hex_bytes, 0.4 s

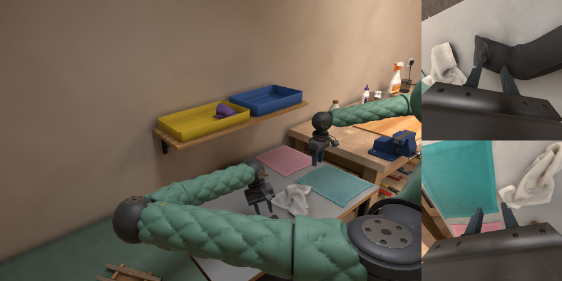R 466 695 1145, 0 100 0, -76 0 -65, 40. L 174 774 904, 24 97 4, -96 24 -12, 41. Camera 856, -3 43 90, 100 6 0

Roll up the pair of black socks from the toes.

8017FE800800800801A1180172981B5F07F1800A1F
